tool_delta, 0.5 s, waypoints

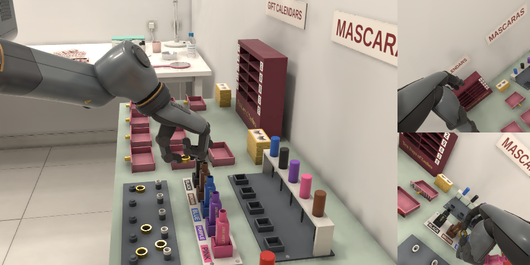R -23 356 695, 0 100 -1, 98 0 21, 6, tips 17 29 108, 25 59 109, 6 44 69, -13 41 62. L -25 56 1044, 0 100 0, -99 0 -12, 96, tips 17 13 122, 29 -106 123, 6 -107 125, -18 -107 121. Base. Camera 448, 0 39 92, 100 0 0

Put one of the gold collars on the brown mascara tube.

R505541506500501487497t501502499i500498499m500500500r500500500 L501500500 B500500500
